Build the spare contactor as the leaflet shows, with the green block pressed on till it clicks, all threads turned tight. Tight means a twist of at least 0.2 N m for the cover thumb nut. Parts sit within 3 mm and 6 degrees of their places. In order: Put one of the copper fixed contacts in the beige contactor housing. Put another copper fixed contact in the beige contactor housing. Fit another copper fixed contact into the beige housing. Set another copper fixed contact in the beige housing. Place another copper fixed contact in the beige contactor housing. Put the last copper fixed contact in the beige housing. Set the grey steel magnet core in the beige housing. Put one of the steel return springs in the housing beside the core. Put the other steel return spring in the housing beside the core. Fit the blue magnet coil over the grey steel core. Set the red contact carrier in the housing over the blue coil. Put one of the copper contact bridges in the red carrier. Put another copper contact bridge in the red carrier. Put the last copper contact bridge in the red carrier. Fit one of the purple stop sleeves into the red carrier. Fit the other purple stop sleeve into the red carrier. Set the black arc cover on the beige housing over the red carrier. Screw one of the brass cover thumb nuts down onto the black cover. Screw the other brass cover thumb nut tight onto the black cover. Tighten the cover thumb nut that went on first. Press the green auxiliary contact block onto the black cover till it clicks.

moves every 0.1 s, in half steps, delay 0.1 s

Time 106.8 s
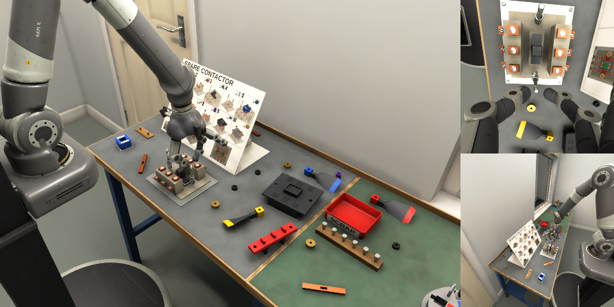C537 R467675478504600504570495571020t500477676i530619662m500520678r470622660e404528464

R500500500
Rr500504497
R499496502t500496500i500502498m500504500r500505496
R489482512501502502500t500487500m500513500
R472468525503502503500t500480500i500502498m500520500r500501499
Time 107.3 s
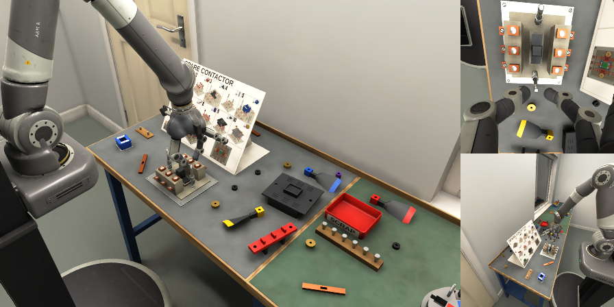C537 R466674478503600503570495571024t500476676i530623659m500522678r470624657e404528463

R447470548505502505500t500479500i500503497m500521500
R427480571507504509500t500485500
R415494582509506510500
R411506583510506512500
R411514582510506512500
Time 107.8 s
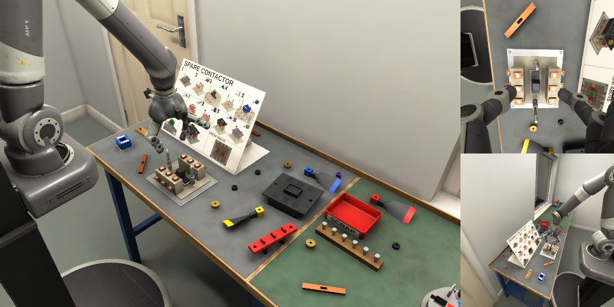C537 R448669495497600509573496568068t500454676i530622659m500545678r470624657e394525458

R409518582512506511500
R407520581512506511500
R405522577512506511500
R405526577511506509500
R407530576513506509500e493510540
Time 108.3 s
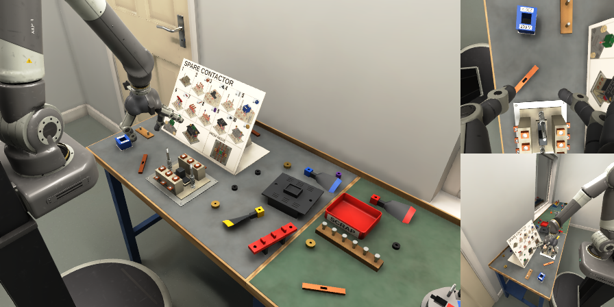C537 R422674517489598518577497563069t500453676i530622659m500545678r470624657e391525463

R409534574513504511500
R413538568511504509500
R433544557510504507500
R449546541508504506500
R474542524
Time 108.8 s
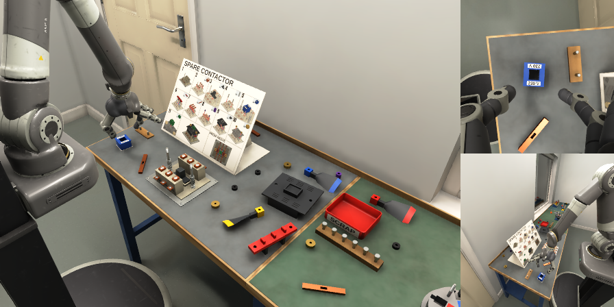C537 R398686536482594528580498559069t500453676i530622659m500545678r470624657e392531479

R490534509
R499520502
R502506499
hold
hold
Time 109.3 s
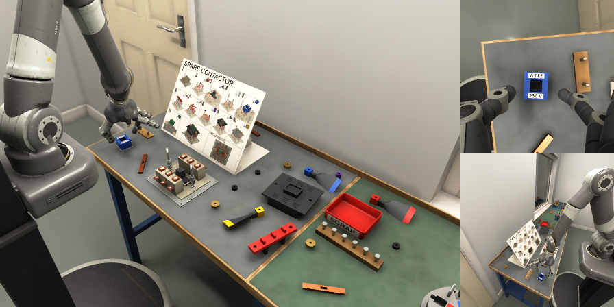C537 R397691537482594528581498559069t500453676i530622659m500545678r470624657e396534483

R500512500t500504500i500502498m500496500
R498526501502500501500t500505500m500495500
R500530500t500505500m500495500
R500526500t500505500i500503497m500495500
R500518500t500505500m500495500
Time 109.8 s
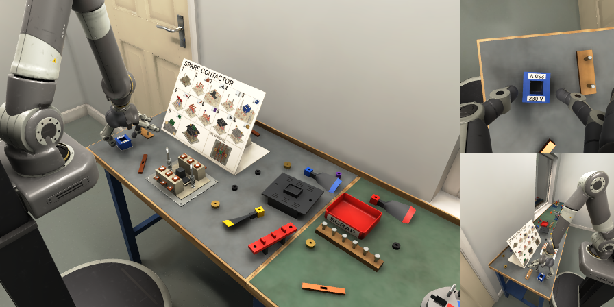C537 R397696537481594529581498559061t500457676i530621660m500541678r470624657e401537486

R500512500t500505500m500495500
Rt500505500m500495500
Rt500505500m500494500
Rt500505500m500494500
Rt500505500m500494500
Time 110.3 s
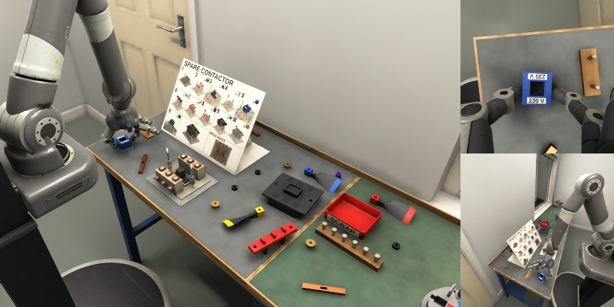C537 R397698537481594529581498559047t500463676i530621660m500533678r470624657e403539489

Rt500502500m500494500
Rt500504499i500503497m500494498r500499501
Rt500511497i500500499m500484495r500495504
Rt500517495i500496503m500475491r500493506
R500496500t500518494i500494505m500474490r500492506
R500480500t500519494i500495504m500473490r500492506
R500460500t500518495i500496503r500492506
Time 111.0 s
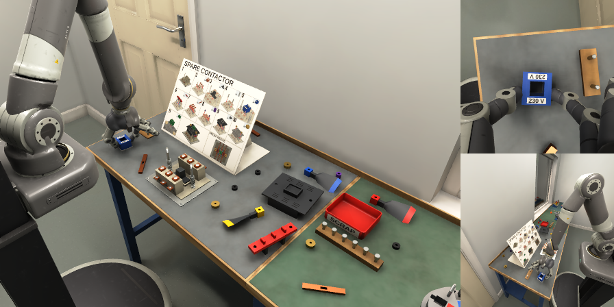C537 R397698537481594529581498559040t500466676i530614666m500530678r470618662e403539488

R499446498r500492505
R499444498i500497502r500492505
R500454500r500492505
R500468500i500498501r500492505
R500484500r500492505
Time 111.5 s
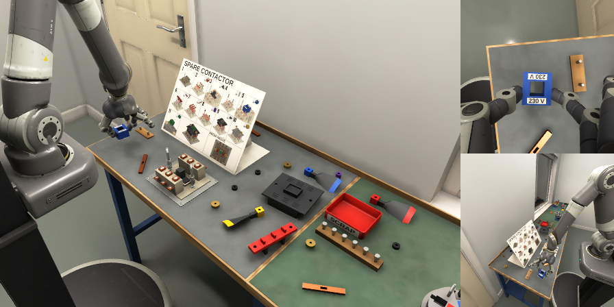C537 R397684537481594530581497559040t500467675i530608670m500530678r470605671e393530477

Ri500498501r500494503
Ri500496502
hold
R500498500i500496502r500498501 B501500499
Ri500495502r500497501 B506500489
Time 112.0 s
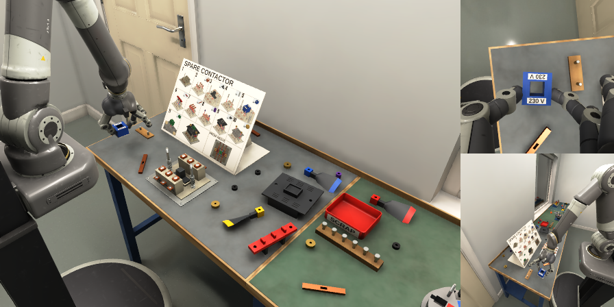C537 R397683537481594530581498559040t500467675i530604672m500530678r470597675e392530476

B513500474
R504500501i500495502 B518499464
Ri500495502 B517499466
B510500481
hold
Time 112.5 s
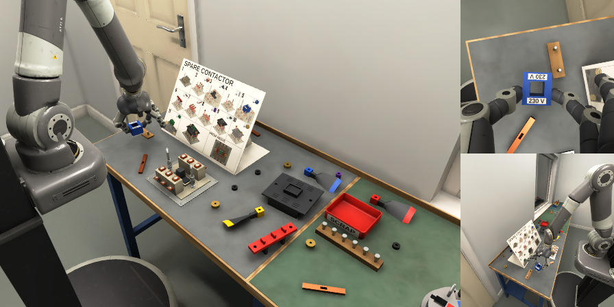C537 R412683539484594531586498551040t500467675i530597675m500530678r470594676e401530478

R496498499
hold
hold
hold
R511478488500488500500
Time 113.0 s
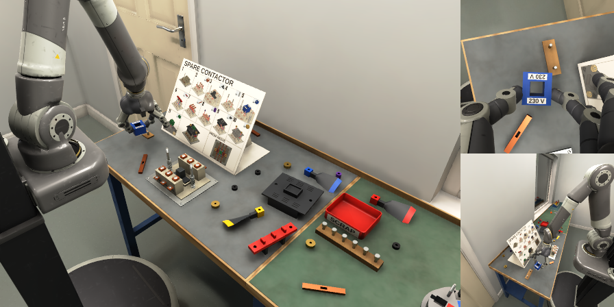C537 R413683539484594531586498551040t500467675i530595676m500530678r470594676e402530479

R528460473500472500500
R551450452500450500500
R567452437500430500500
R573456429498420501500
R570460426498418499500e519504495
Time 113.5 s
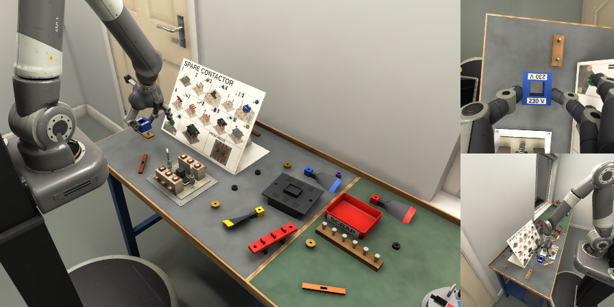C537 R422673530474594524562497578040t500467675i530595676m500530678r470594676e403527471

R571464421498416499500
R572470417498418501500
R581480412498420501500
R583492412498422501500
R575518420498422499500
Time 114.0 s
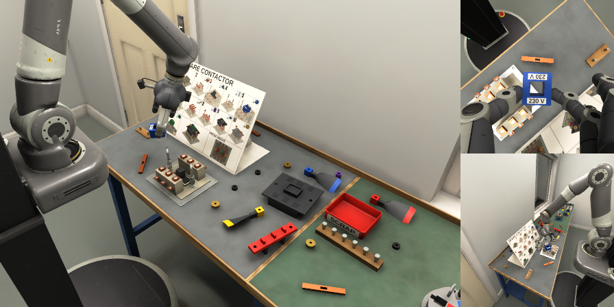C537 R442664507466594499489497599040t500467675i530595676m500530678r470594676e409528469

R564546434499422498500
R544568456500434500500
R524574476498452499500
R510562491498474499500
R501542498499490498500
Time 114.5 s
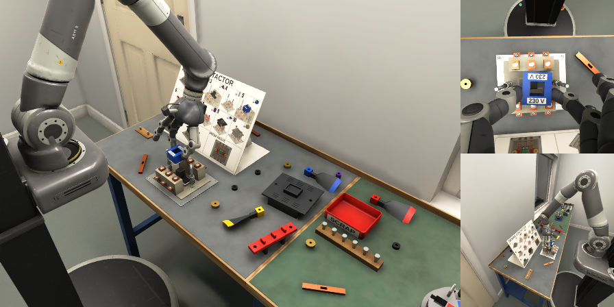C537 R458679491473594478431497572040t500467675i530595676m500530678r470594676e424537477

R499522498
hold
hold
hold
R502504499
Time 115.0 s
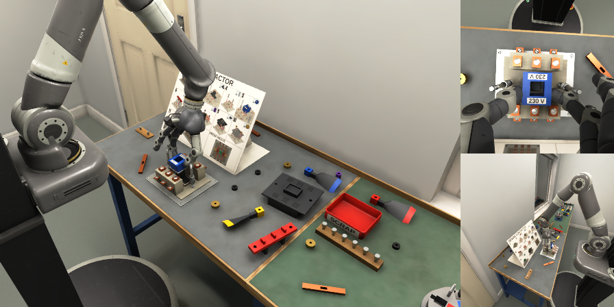C537 R458683491475594478429498571040t500467675i530595676m500530678r470594676e425538478

R502508499
R502510499
R500510500
R500510500
R500508500
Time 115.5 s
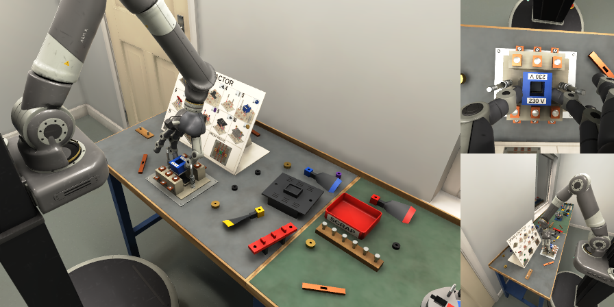C537 R458686491474594478429498571040t500467675i530595676m500530678r470594676e427539479

R500504500
R500502500
hold
hold
hold
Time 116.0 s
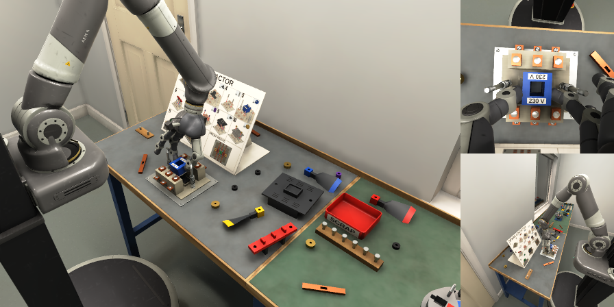C537 R458687491475594478429498571040t500467675i530595676m500530678r470594676e427540480

hold
R500512500
R500526500
R502528501
R500522500
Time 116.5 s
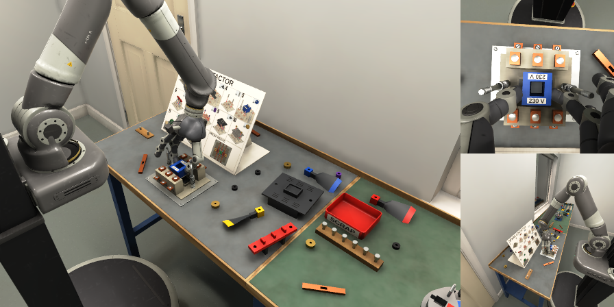C537 R458691491474594478430498571040t500467675i530595676m500530678r470594676e429541481

R500510500500500500500
hold
hold
R500502500t500513497m500479494
R500504500t500505499m500493498
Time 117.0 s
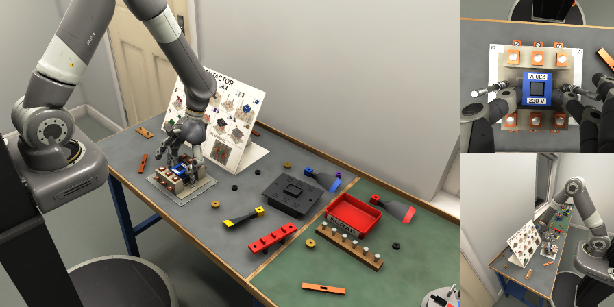C537 R458693491474594478430498571040t500466676i530595676m500530678r470594676e431543483

R500504500t500499500m500501500
Rt500498500m500502500
Rt500497500m500503500
R500496500t500496500m500503500
R500474500
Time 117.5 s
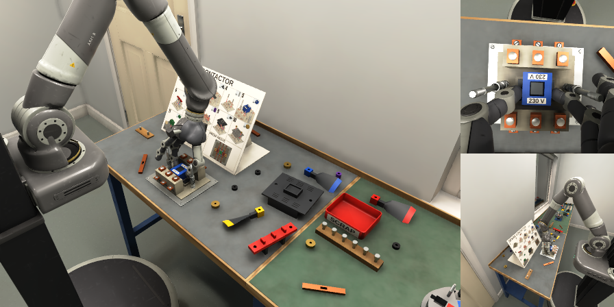C537 R458693491474594478430498571047t500463676i530595676m500533678r470594676e431543483

R501446498t500499500e466472483
R503418495i500514493m500502500r500515492
R508400491i500517491r500517491
R524400474500502500500t500499500i500517490r500517490
R543414454502504499500i500516489m500501500r500516489
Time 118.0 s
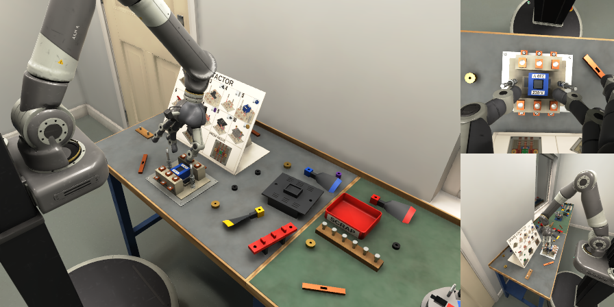C537 R460674489475594478430498571051t500462676i530608669m500536678r470608669e422535475

R564450434503506497500i500513490r500513490
R580486417503506497500i500509492r500510492
R589514410503508495500i500505496
R589530410505510495500
R587538411504508493500i500501499
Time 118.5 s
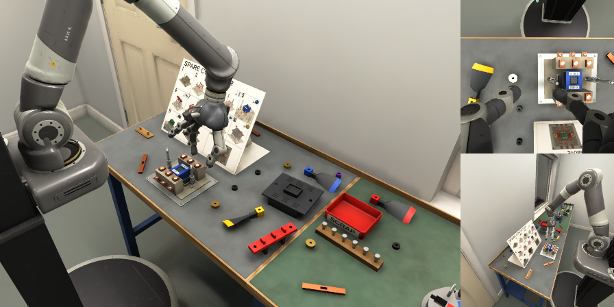C537 R480667469477596484434497575052t500461676i530625657m500536678r470624657e423533465

R587542411504508493500
R585540411504508493500i500501499e565536481
R584536407506506492500i500503497e561538474
R583526406506506492500
R585518403506508490500i500504496
